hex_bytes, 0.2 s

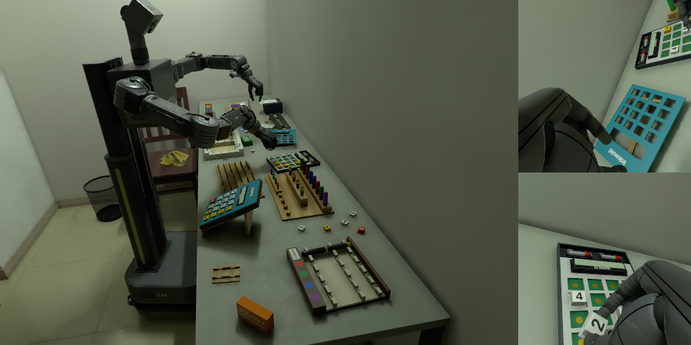R 13 567 1358, 8 95 30, 96 1 -29, 8, tips 12 25 104, 13 53 105, 6 37 56, -9 34 50, -18 34 46. L -42 429 1668, 0 100 0, -88 0 48, 14, tips 13 -21 104, 13 -58 106, 5 -36 62, -8 -34 55, -18 -33 50. Base. Camera 640, -3 45 89, 100 7 0

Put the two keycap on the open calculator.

7E988482576382A9A0FFF800800800800800800800800800800800800800800800800800800800800800D57800800800800800800800800800800800800800800800800800800
